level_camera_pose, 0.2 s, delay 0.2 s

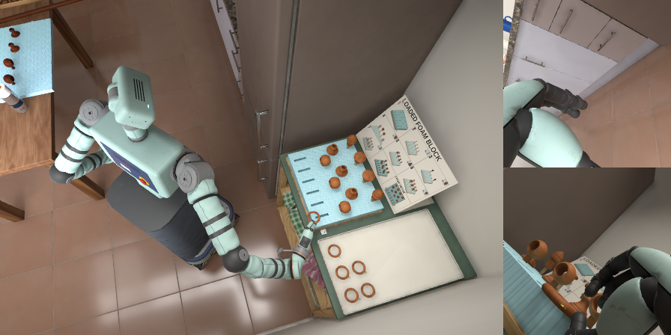R 206 1319 340, 41 60 69, 31 -80 52, 11, tips 14 23 91, 15 56 92, 5 37 62. L -701 1523 835, -14 94 31, -62 16 -77, 81, tips 13 10 103, 18 -89 104, 3 -90 105. Base. Camera 2216, -3 91 42, 100 3 0
R551830335541560569531420552011t500500500i500500500m500500500 L325881459486594531438516423081t500500500i500500500m500500500 B500500500

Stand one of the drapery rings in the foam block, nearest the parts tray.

R554833340541560569531420552011t500499500
